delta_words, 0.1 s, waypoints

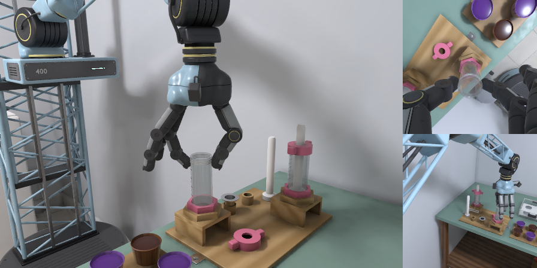R -3 198 578, 0 100 1, -99 0 14, 35, tips 0 -30 175, 30 94 176, 0 28 177, -30 94 176. Camera 1164, 0 25 97, 100 1 0

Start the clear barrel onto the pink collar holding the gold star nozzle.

R down 1 near 1 cw 32 tipleft 1 close 12t500499500i500500500m500501500r500500500
